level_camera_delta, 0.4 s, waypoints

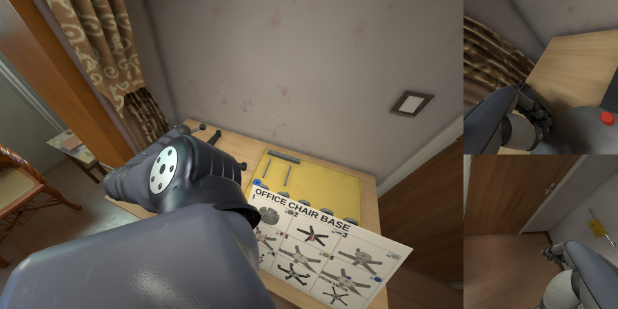R 490 238 -245, 0 100 0, 95 0 32, 96, tips 15 -12 123, 21 106 124, 4 106 125, -13 107 122, -28 104 102. L -250 667 646, -1 100 1, 53 1 -85, 0, tips 16 -43 123, 25 -51 126, 5 -50 125, -10 -40 59, -21 -40 53. Base. Head 72 48. Camera 736, 0 74 67, 100 0 0

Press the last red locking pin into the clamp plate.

R500500500 L500489501t501490497i498506497m500503499r499498501l500499500 B500500500
